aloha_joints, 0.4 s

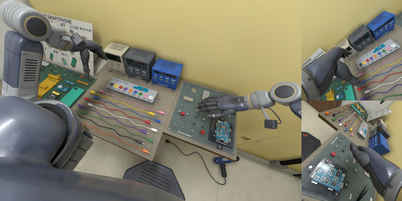R joints 56 84 -98 90 117 -63 -64, 449 -163 68, 0 0 -100, 0 100 0, 19, tips 57 99 78, 23 129 111, 4 137 115, -17 133 108, -41 115 92. L joints 85 69 -46 114 73 -102 12, 390 392 236, 0 0 -100, -100 0 0, 96, tips 15 12 123, 21 -106 124, 4 -106 125, -13 -107 122, -28 -104 102. Torso joints 524. Base. Camera 99 27 571, 52 21 -83, 37 -93 0
[1.485, 1.198, -0.799, 1.983, 1.282, -1.778, 0.203, 1.00, 0.015, 0.012, 0.123, 0.021, -0.106, 0.124, 0.004, -0.106, 0.125, -0.013, -0.107, 0.122, -0.028, -0.104, 0.102, 0.972, 1.461, -1.702, 1.579, 2.042, -1.100, -1.125, 0.20, 0.057, 0.099, 0.078, 0.023, 0.129, 0.111, 0.004, 0.137, 0.115, -0.017, 0.133, 0.108, -0.041, 0.115, 0.092, 0.524, 0.000, 0.000, 0.000]

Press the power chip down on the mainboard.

[1.485, 1.198, -0.799, 1.983, 1.282, -1.778, 0.203, 1.00, 0.015, 0.012, 0.123, 0.021, -0.106, 0.124, 0.004, -0.106, 0.125, -0.013, -0.107, 0.122, -0.028, -0.104, 0.102, 0.972, 1.461, -1.702, 1.579, 2.042, -1.101, -1.124, 0.00, 0.023, 0.045, 0.083, 0.017, 0.052, 0.125, 0.006, 0.044, 0.079, -0.010, 0.040, 0.068, -0.022, 0.039, 0.060, 0.524, 0.000, 0.000, 0.000]
